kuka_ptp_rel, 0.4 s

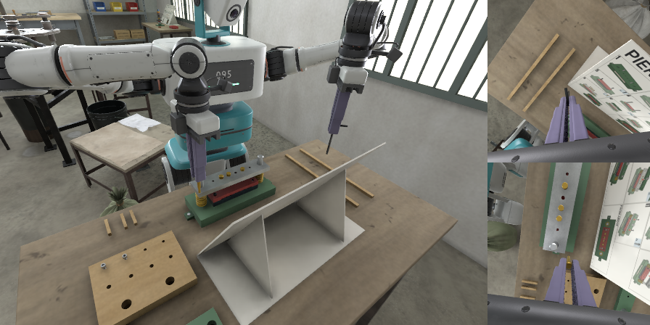R joints 113 43 -94 116 -70 94 -27, 376 -161 174, 1 -1 -100, 98 17 0, 11. L joints 117 47 -89 105 113 -104 -63, 411 212 239, 1 0 -100, 83 -56 1, 4. Torso joints 309. Base. Camera 836 -284 539, -72 38 -58, 44 90 4

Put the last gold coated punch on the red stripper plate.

R: PTP_REL {A1 2.75, A2 -16.05, A3 2.58, A4 -0.88, A5 4.84, A6 -3.66, A7 14.85}
R: GRIP(0.1)
L: PTP_REL {A1 0.02, A2 -0.09, A3 0.00, A4 -0.06, A5 0.02, A6 -0.02, A7 0.02}
L: GRIP(0.0)
